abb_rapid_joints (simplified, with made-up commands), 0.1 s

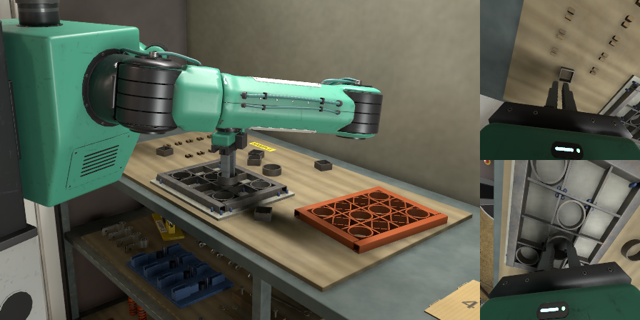R joints 80 38 -92 117 -101 86 -24, 480 -118 921, -1 0 -100, 97 24 -1, 24. L joints 91 45 -98 97 -91 82 51, 618 240 964, 1 0 -100, -2 -100 0, 9. Torso joints 658. Base. Camera -596 -895 1422, 78 54 -33, 57 -82 1
T_ROB_R: MoveAbsJ [79.9,37.6,-92.3,117.1,-100.8,86.3,-23.8], v10, fine, tool0;
T_ROB_R: g_MoveTo 24.4;
T_ROB_L: MoveAbsJ [91.3,44.5,-98.1,96.5,-90.5,82.4,50.8], v10, fine, tool0;
T_ROB_L: g_MoveTo 9.1;
Set_torso [657.9];
Set_base [0.0,0.0,0.0];

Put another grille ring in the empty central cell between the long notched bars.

T_ROB_R: MoveAbsJ [79.5,37.5,-92.6,116.8,-101.3,85.9,-23.9], v40, fine, tool0;
T_ROB_R: g_MoveTo 27.4;
T_ROB_L: g_MoveTo 9.5;
